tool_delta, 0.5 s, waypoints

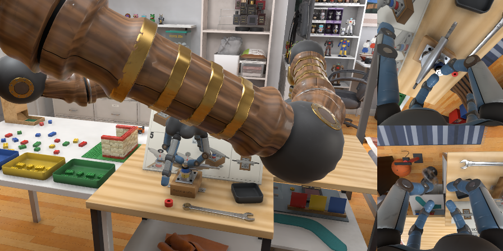R 284 381 782, 0 100 0, -51 0 86, 50, tips 0 -35 179, 35 0 178, 0 35 178, -35 0 178. L -1 447 894, 0 100 0, 90 0 -44, 12, tips 0 16 162, 128 0 172, 1 -16 163, -126 0 171. Base. Camera 543, 1 34 94, 100 -2 0

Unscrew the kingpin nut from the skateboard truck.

R500500500500500500501t500500500i500500500m500500500r500500500 L500500500500500605509t500504500i514500489m499496500r486500491 B500500500
